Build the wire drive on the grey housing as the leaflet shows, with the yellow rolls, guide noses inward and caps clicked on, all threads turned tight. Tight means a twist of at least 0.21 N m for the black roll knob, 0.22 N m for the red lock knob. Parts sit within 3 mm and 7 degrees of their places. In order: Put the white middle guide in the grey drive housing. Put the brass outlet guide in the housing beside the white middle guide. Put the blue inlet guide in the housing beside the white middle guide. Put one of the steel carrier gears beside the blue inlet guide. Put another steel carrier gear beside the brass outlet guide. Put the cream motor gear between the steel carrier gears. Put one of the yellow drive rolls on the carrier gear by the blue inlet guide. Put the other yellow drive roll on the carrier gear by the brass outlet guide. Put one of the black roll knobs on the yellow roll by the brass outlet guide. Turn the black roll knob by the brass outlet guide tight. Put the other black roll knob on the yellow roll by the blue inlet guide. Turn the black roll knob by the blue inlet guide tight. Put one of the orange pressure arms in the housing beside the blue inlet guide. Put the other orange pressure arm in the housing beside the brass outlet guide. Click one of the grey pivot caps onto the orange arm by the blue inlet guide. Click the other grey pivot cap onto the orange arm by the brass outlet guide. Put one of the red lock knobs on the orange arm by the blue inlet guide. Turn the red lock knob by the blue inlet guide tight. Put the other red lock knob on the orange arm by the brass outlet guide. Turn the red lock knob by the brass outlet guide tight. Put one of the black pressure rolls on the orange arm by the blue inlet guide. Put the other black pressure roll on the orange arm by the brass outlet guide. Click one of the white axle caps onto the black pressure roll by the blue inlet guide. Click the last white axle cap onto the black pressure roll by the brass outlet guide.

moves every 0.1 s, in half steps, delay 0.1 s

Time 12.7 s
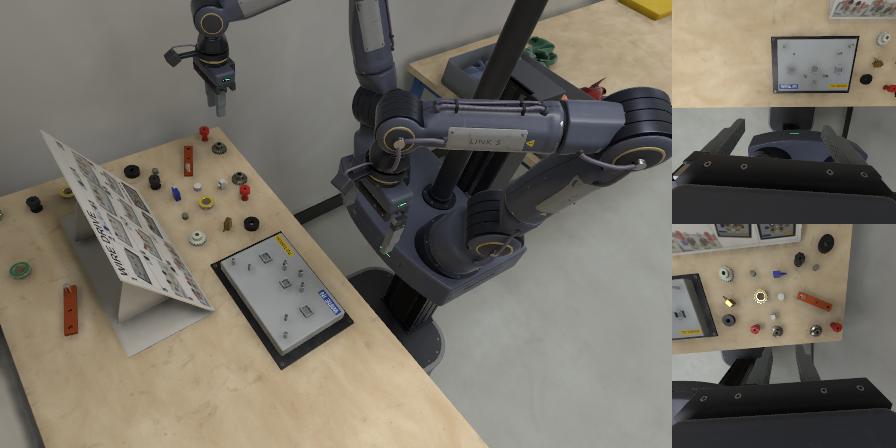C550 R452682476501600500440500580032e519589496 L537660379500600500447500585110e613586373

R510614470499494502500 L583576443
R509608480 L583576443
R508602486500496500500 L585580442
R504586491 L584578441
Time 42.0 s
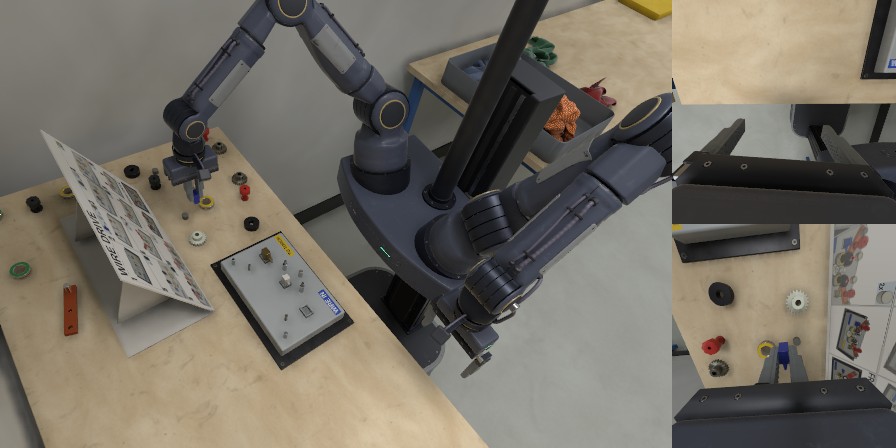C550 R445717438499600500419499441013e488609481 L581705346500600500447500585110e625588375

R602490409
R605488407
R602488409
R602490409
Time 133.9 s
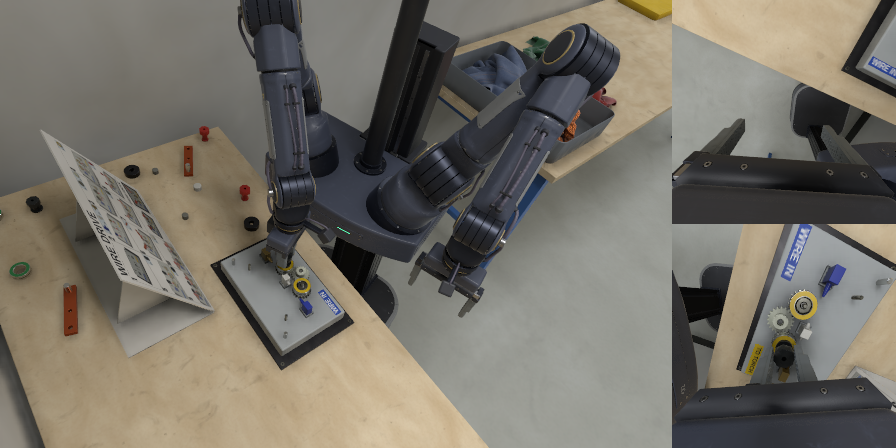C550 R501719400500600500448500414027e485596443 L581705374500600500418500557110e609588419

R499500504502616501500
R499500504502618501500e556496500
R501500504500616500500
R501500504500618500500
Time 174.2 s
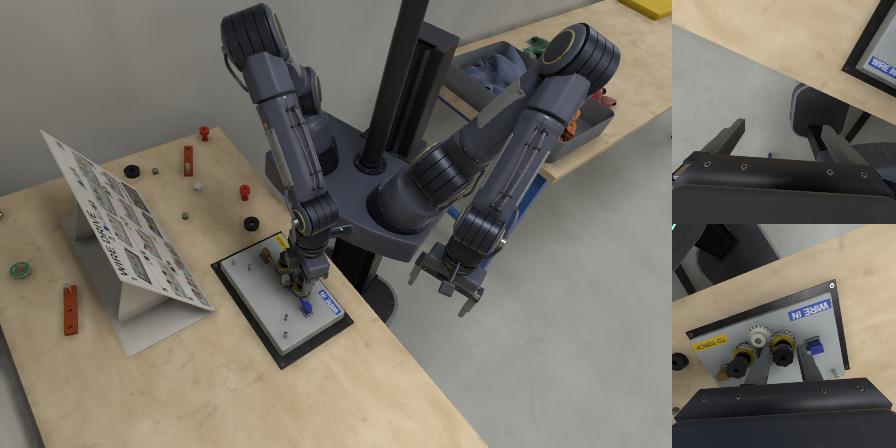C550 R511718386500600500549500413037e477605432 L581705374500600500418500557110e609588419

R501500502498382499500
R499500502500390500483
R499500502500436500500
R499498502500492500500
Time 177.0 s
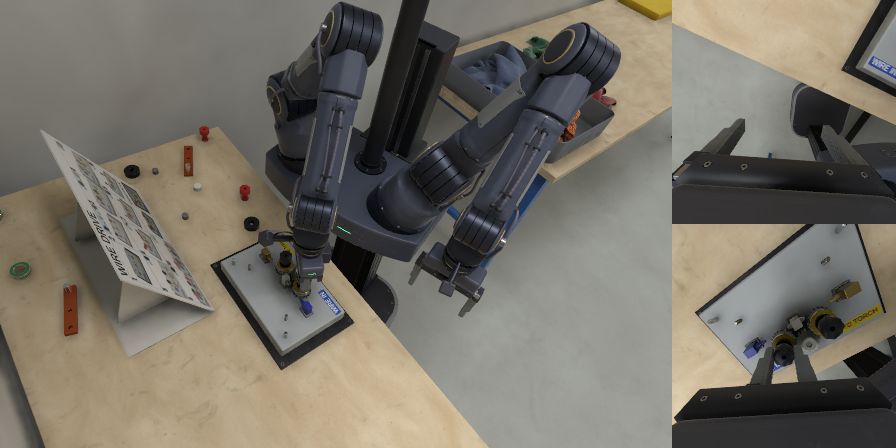C550 R511718387500600500493500600027e520601438 L581705374500600500418500557110e609588419

hold
hold
R498498501499494502510
R498498501499482502500
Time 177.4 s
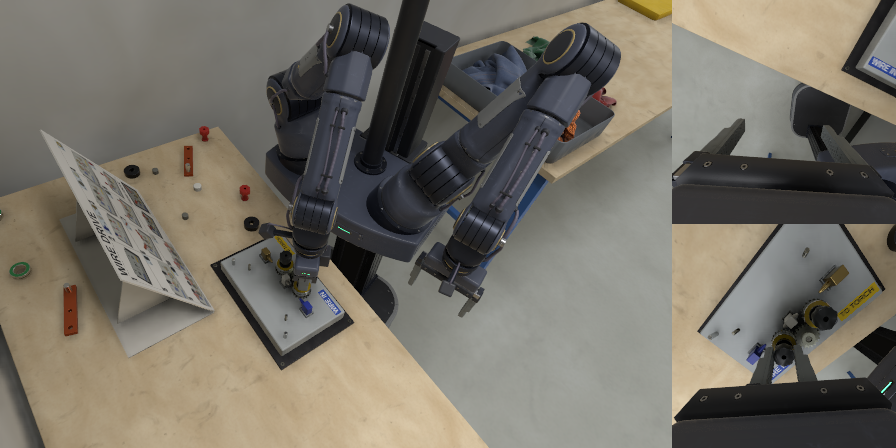C550 R511718387500600500505500600027e522602438 L581705374500600500418500557110e609588419

R498498501500444500500
R498498501500406500500
R498500501500386500500
R499500504500382500500e454494494
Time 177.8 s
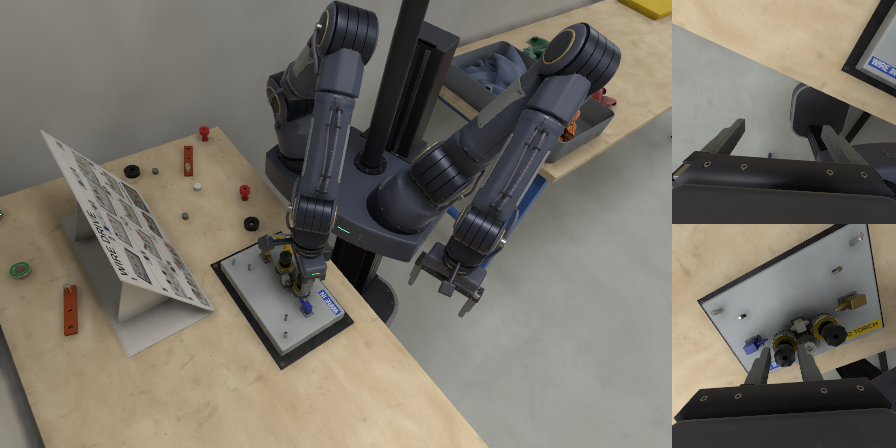C550 R511718386500600500460500592037e517600438 L581705374500600500418500557110e609588419

R499498502500382500500
R501498504500382500500
R499498502500382500500
R499500504500382500500
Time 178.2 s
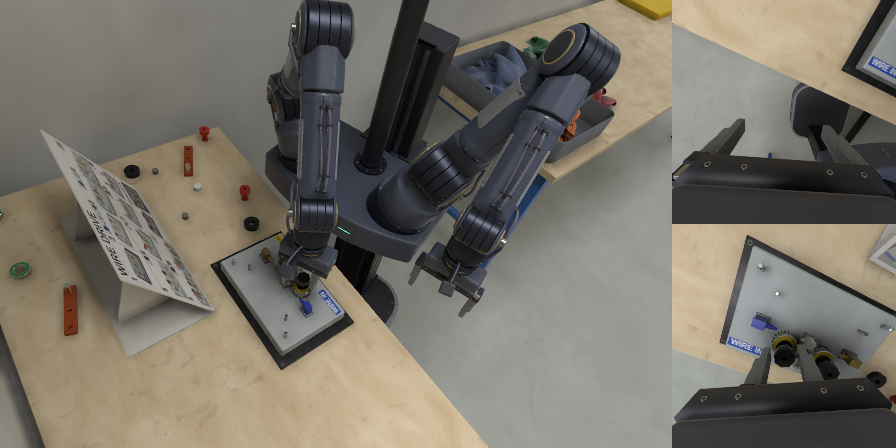C550 R511718386500600500405500531037e507599437 L581705374500600500418500557110e609588419

R499500504500384500500
R499498504500382500500
R499498502500384500500
R499498502500382500500
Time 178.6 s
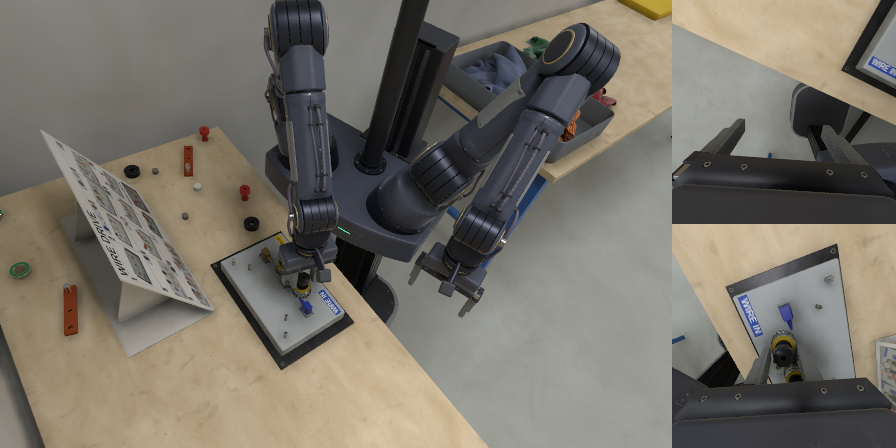C550 R511718386500600500413500450037e496600435 L581705374500600500418500557110e609588419

R499500502500382500500
R499500504500384500500
R501498504500382500500
R501498504500382500500e460514494
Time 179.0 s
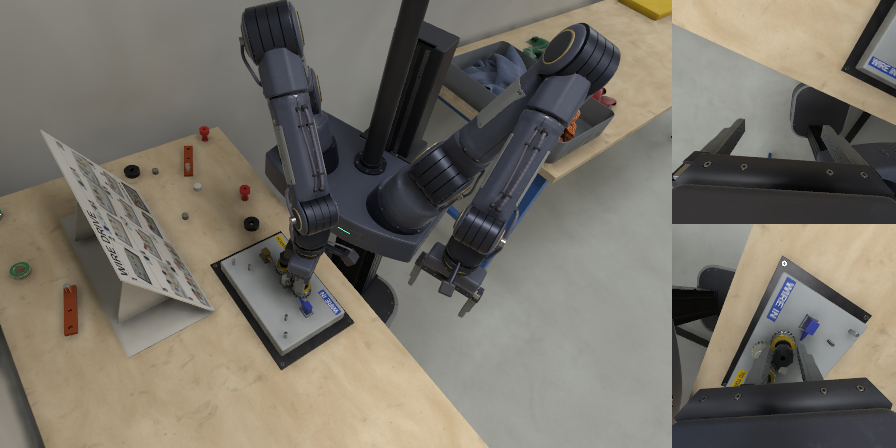C550 R511718386500600500479500402037e486602433 L581705374500600500418500557110e609588419

R499498502500382500500
R499500502501384498500
R499500502501382498500
R499500504500384500500
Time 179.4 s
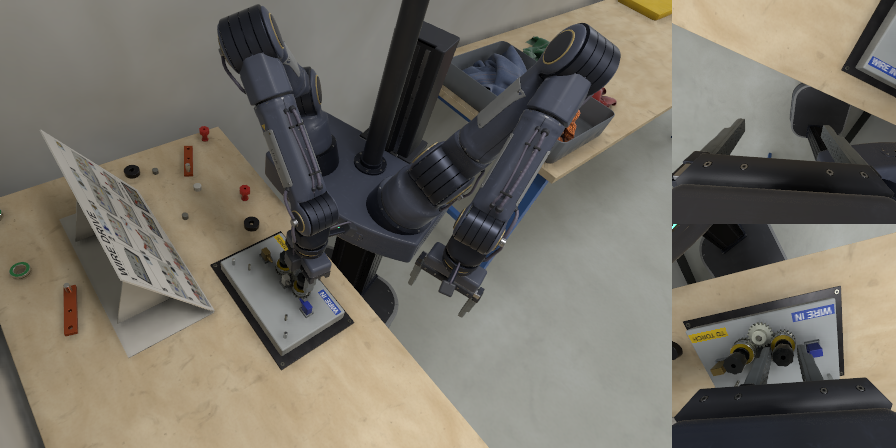C550 R511718386500600500558500419037e477606432 L581705374500600500418500557110e609588419

R499498504498382499500
R501498504498392499483
R499500502500436500500
R499500502500488500500
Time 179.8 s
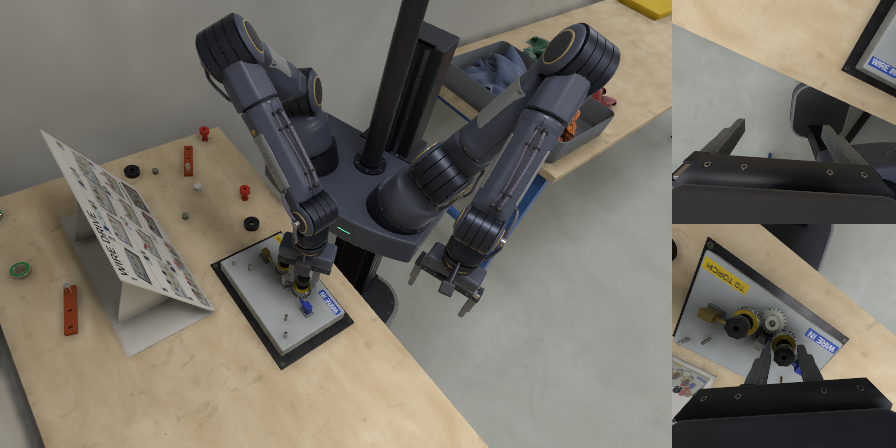C550 R511718387500600500599500484037e469610431 L581705374500600500418500557110e609588419

R499498502500550500500
R499498502500592500500
R499498502500612500500
R499498502500620500500e546474508
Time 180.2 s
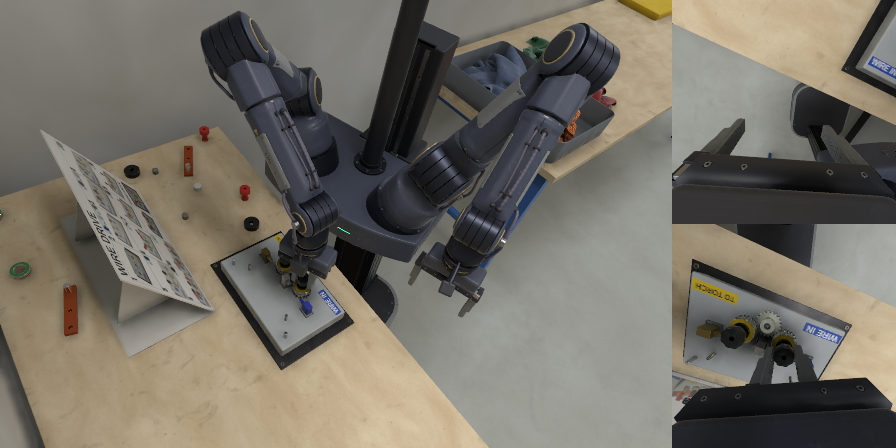C550 R511718386500600500585500447028e471609431 L581705374500600500418500557110e609588419

R499498502500620500490
R501498502500620500500
R501498502500618500500
R501498502499618502500
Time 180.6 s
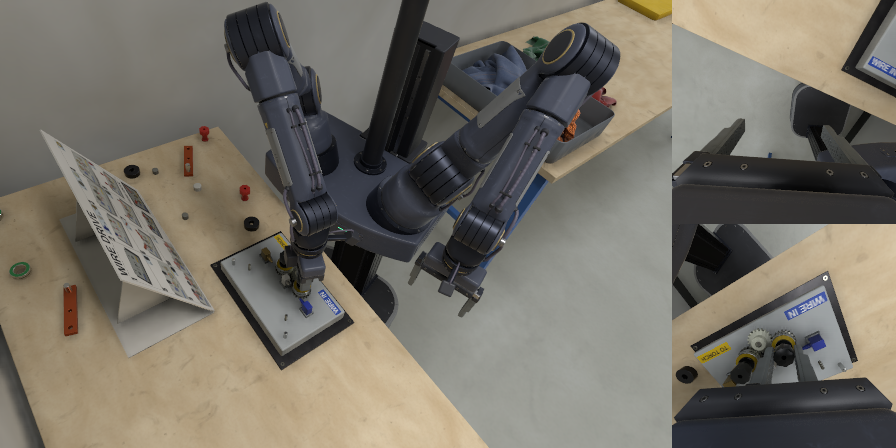C550 R511718387500600500516500401027e480604432 L581705374500600500418500557110e609588419

R499498502499620502500
R500498500500618500500
R500498500500616500500
R500498500500618500500
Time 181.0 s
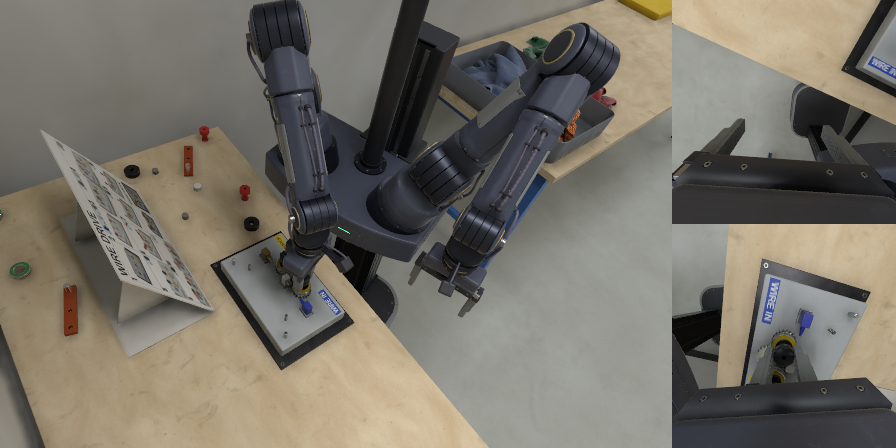C550 R511718387500600500437500422027e489601434 L581705374500600500418500557110e609588419

R500498500500618500500
R500498500500616500500e558494509
R500498500500620500500
R500498500499618502500
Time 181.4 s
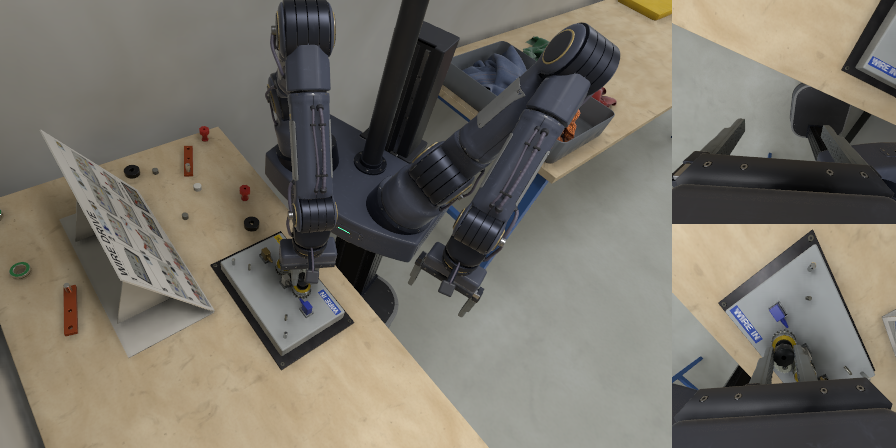C550 R511718387500600500400500495027e499599435 L581705374500600500418500557110e609588419

R500498500499618502500
R500498500499616502500
R498500499500616500500
R498500499500616500500
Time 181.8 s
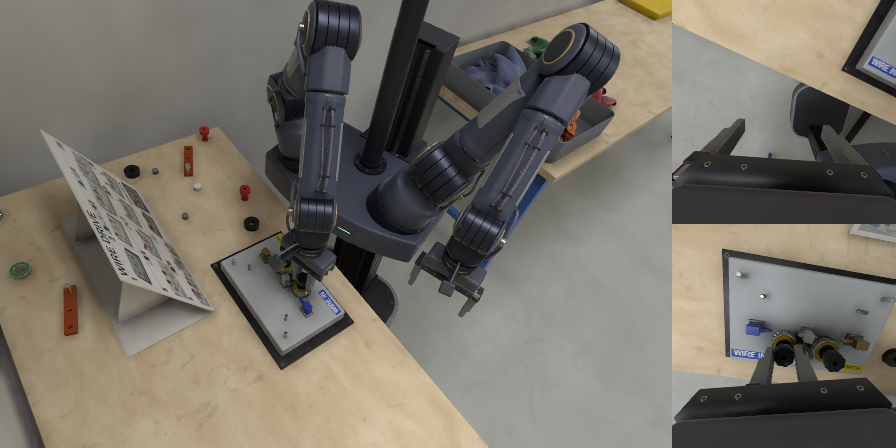C550 R511718387500600500430500571027e510600437 L581705374500600500418500557110e609588419

R498500501499616502500
R498500501499612502500
R498498501499572502500
R498498501500526500500
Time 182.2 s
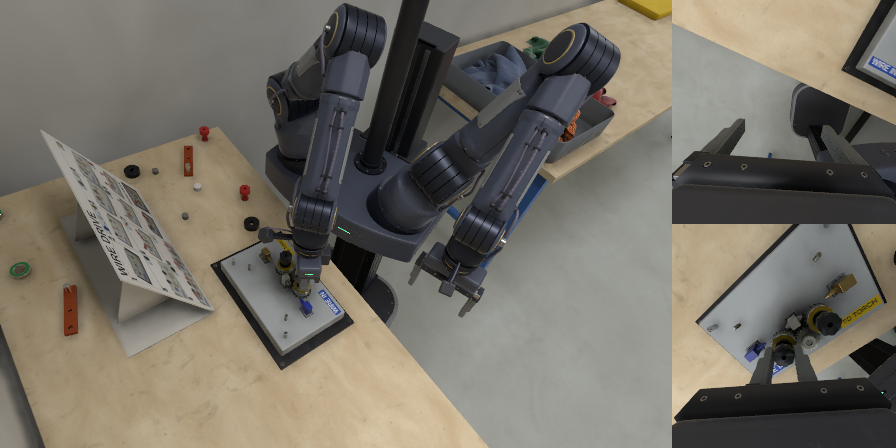C550 R511718387500600500501500600027e520602438 L581705374500600500418500557110e609588419

R498498501500504500500
hold
R498498501500498500510
R498498501500494500500
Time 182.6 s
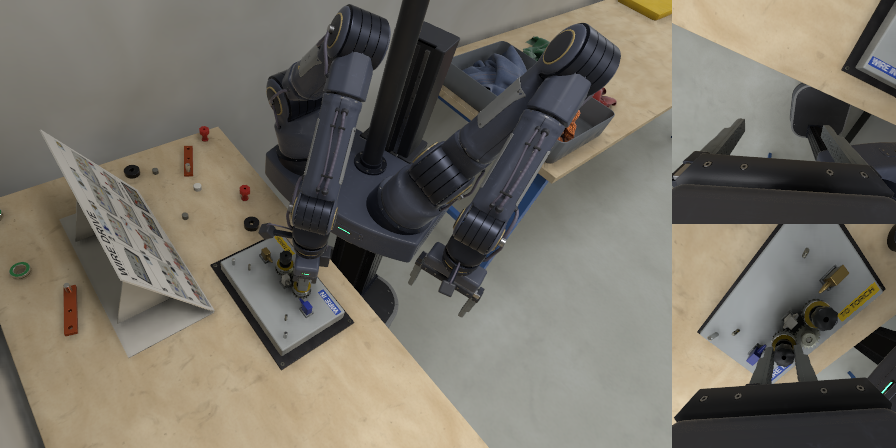C550 R511718387500600500506500600027e522602438 L581705374500600500418500557110e609588419

R498498501500482500500
R498498501500444500500
R498500501500404500500
R499500504500386500500
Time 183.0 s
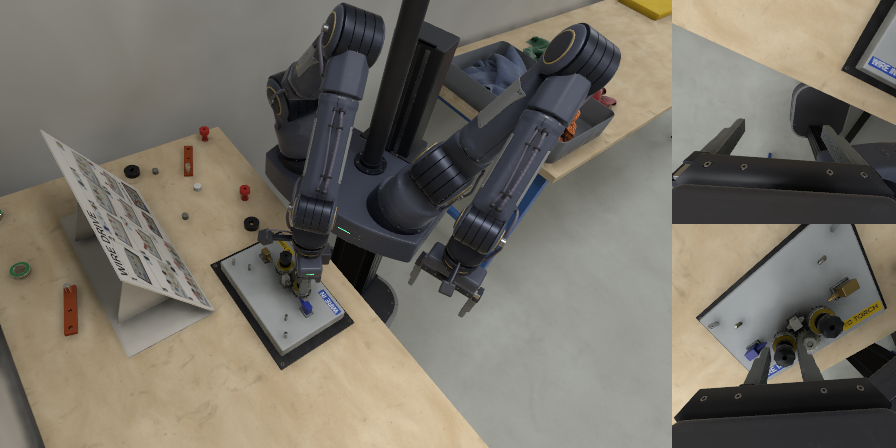C550 R511718386500600500480500598037e520601438 L581705374500600500418500557110e609588419

R501500504500382500500
R501498502500382500500
R499498502500382500500
R499498502500382500500
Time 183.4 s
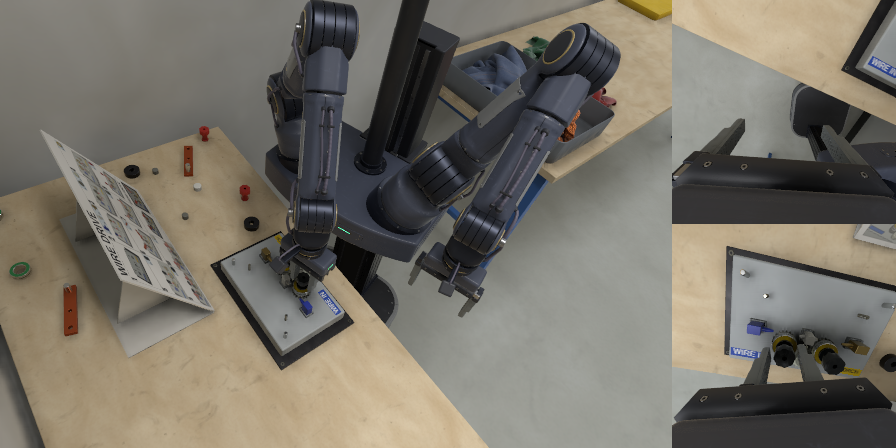C550 R511719386500600500414500550037e509600437 L581705374500600500418500557110e609588419

R499500504500382500500
R499500504500382500500
R499498504500384500500e458504495
R499498504500384500500
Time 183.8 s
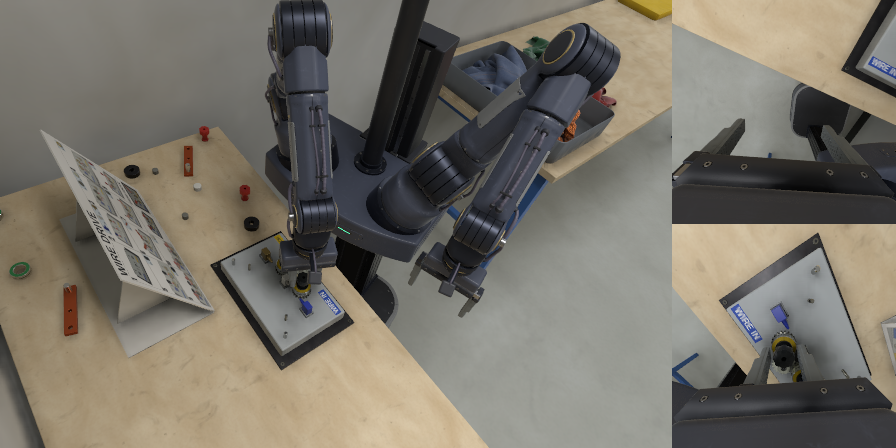C550 R511719386500600500405500469037e498600435 L581705374500600500418500557110e609588419

R499498504500384500500
R499498502500382500500
R499500502500382500500
R501500502500382500500
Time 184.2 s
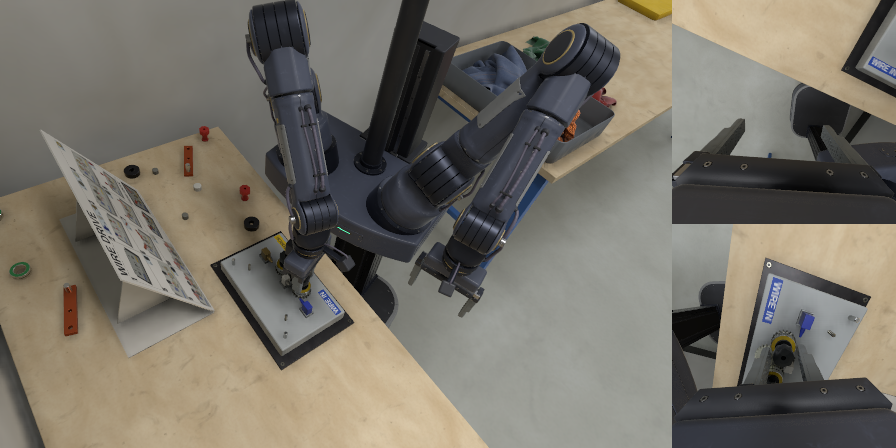C550 R511718386500600500459500409037e489601434 L581705374500600500418500557110e609588419

R499498504500384500500
R499498504498384499500
R499500504501382498500
R501500502500382500500
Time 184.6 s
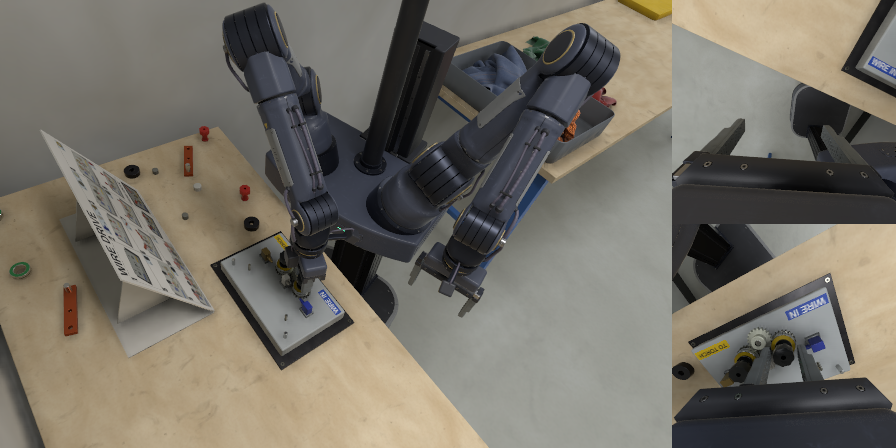C550 R511718387500600500540500408037e479605432 L581705374500600500418500557110e609588419

R500498500500382500500
R499498502500384500500
R499500504500390500482e469520494
R499500504500436500500
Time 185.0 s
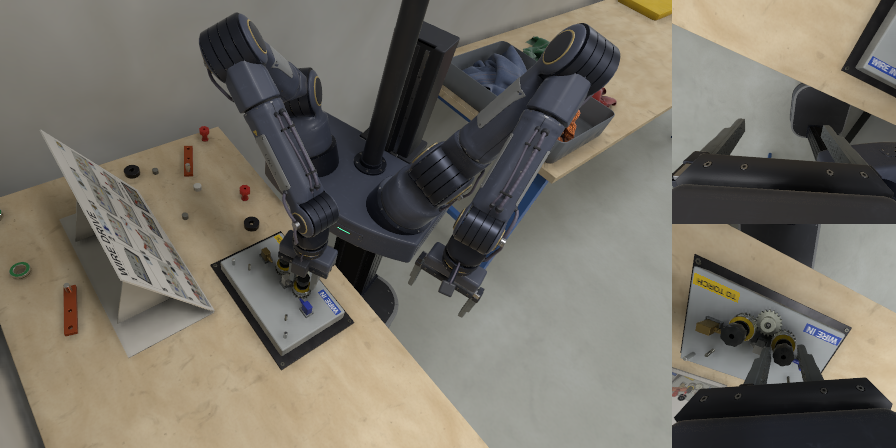C550 R511718386500600500595500469037e470610431 L581705374500600500418500557110e609588419

R499498502500490500500
R499498502498550499500
R499498502498594499500
R499498502500614500500
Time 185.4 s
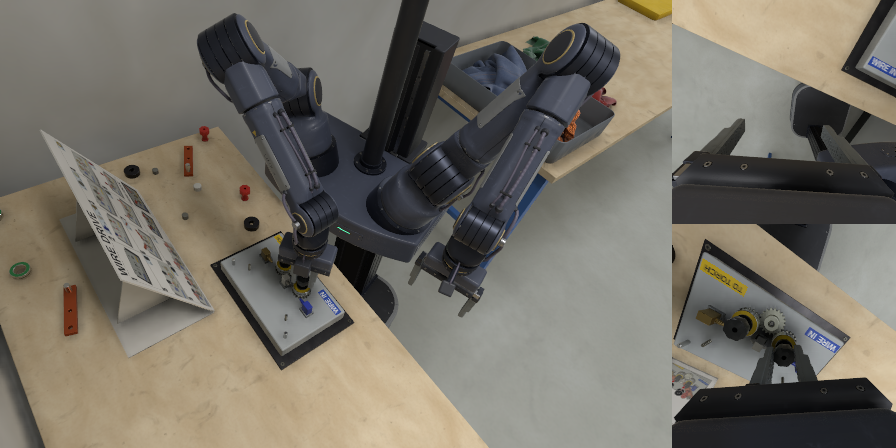C550 R511719386500600500593500464027e469610431 L581705374500600500418500557110e609588419

R499498502500618500500
R499498502500620500490
R499498502500618500500
R499498502500618500500
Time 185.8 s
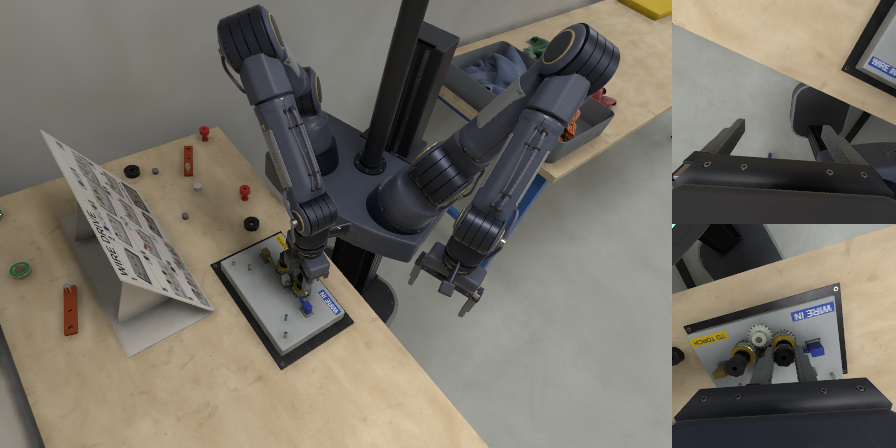C550 R511719387500600500537500407027e477606432 L581705374500600500418500557110e609588419

R499498502500618500500
R499498502500620500500
R500500500499618502500e556484506
R500500500499620502500
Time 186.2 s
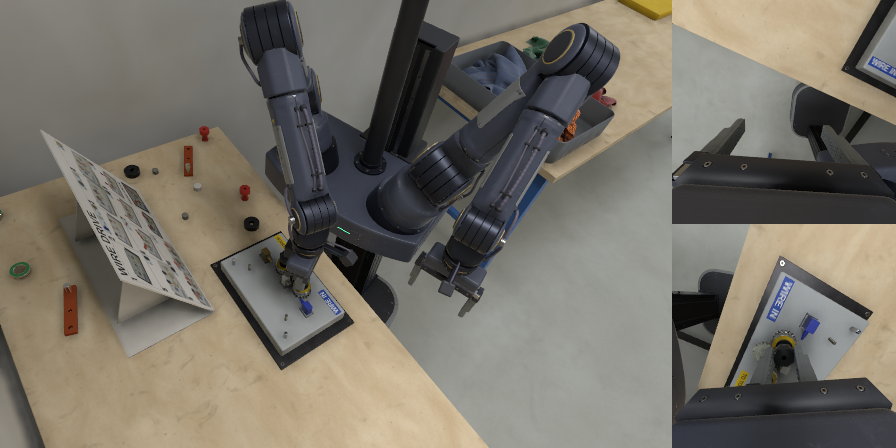C550 R511719387500600500454500411027e486602433 L581705374500600500418500557110e609588419

R500500500500616500500
R500500500500616500500
R500500500500616500500
R500500500500618500500
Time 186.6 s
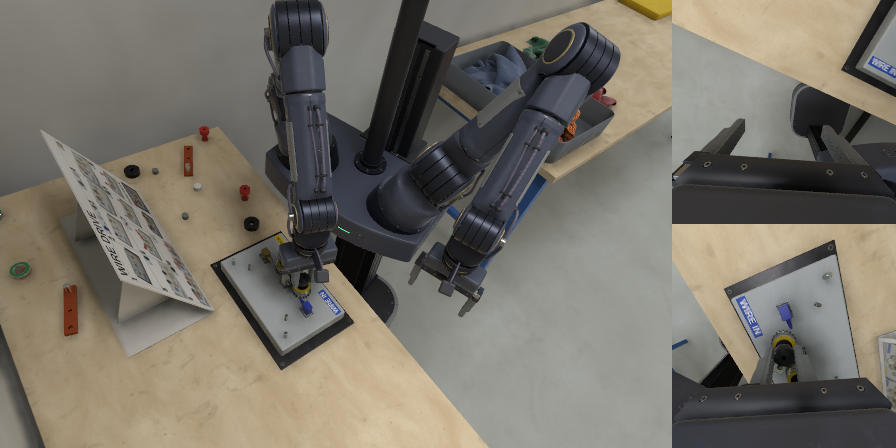C550 R511719387500600500404500473027e496600435 L581705374500600500418500557110e609588419

R500500500500618500500
R500500500500618500500
R500500500499616502500
R498500499499618502500
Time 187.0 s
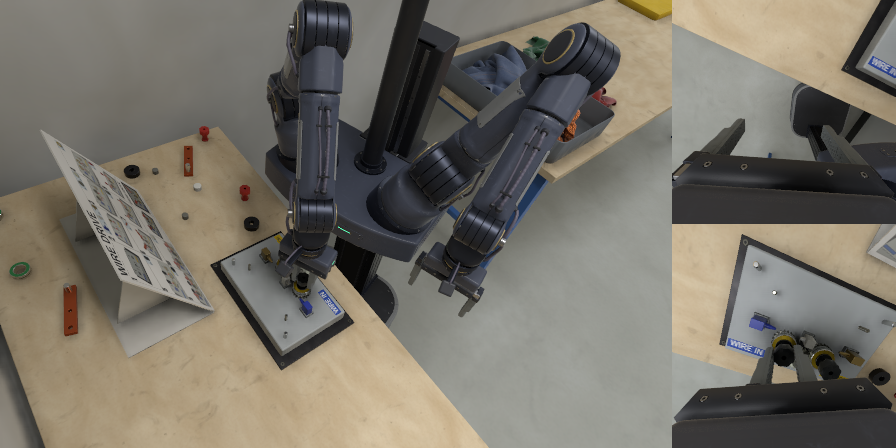C550 R511719387500600500416500554027e506599436 L581705374500600500418500557110e609588419

R498500499499618502500e560510507
R498500501499618502500
R498500501499608502500
R498500501500572500500
